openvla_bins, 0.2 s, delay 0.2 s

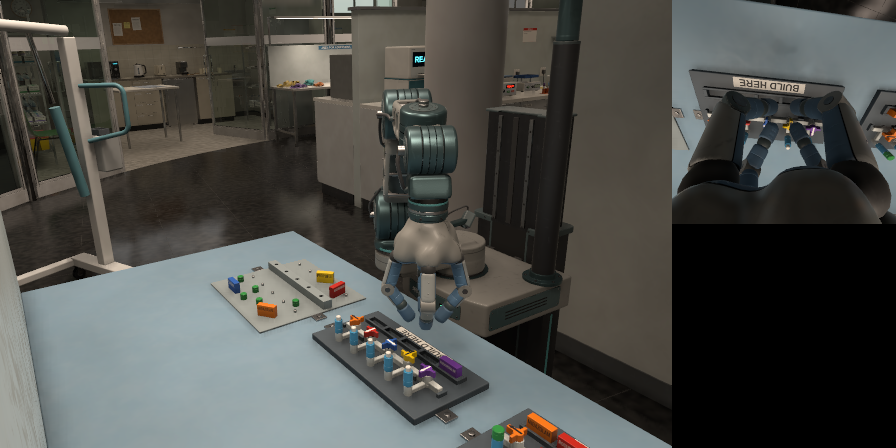R 142 141 851, 3 95 32, -11 32 -94, 30, tips 0 -24 157, 24 0 157, 0 24 157, -24 0 157. Base. Camera 502, -3 -95 -32

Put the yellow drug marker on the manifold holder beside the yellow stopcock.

108 117 162 127 105 120 52 128 128 128 128 128 128 128 128 128 128 128 128 128 128 128
